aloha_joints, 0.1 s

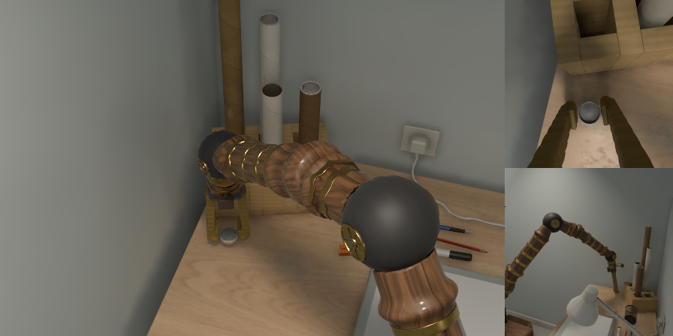R joints -48 36 91 -8 43 33, 693 711 49, 19 7 -98, 35 -94 0, 42. Camera -388 289 1521, 64 21 -74, 30 -95 -2
[-0.844, 0.630, 1.585, -0.143, 0.748, 0.582, 0.30]

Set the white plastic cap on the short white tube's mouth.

[-0.844, 0.608, 1.561, -0.136, 0.794, 0.573, 0.24]
